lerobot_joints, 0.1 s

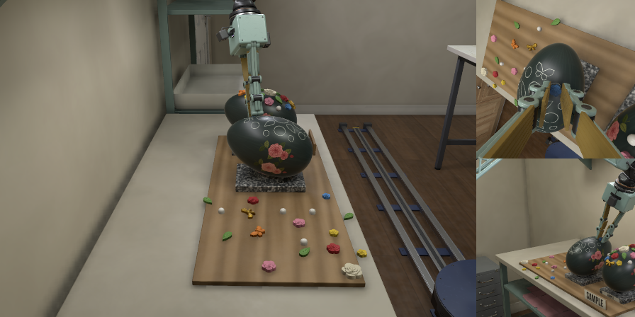R joints 0 51 66 27 72 -27, 962 147 1073, -12 44 -89, 26 -85 -45, 20. Torso joints 150. Base. Camera 965 1258 1446, 4 -90 -43, -100 -4 -1
{"j1.pos": 0.0, "j2.pos": 51.1, "j3.pos": 66.2, "j4.pos": 27.3, "j5.pos": 72.2, "j6.pos": -27.3, "grip.pos": 11, "t1.pos": 149.5, "forward.pos": 0.0, "left.pos": 0.0, "turn_left.pos": 0.0}

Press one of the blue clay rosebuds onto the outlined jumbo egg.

{"j1.pos": -0.2, "j2.pos": 51.4, "j3.pos": 66.5, "j4.pos": 27.2, "j5.pos": 71.8, "j6.pos": -27.3, "grip.pos": 6, "t1.pos": 149.1, "forward.pos": 0.0, "left.pos": 0.1, "turn_left.pos": 0.0}
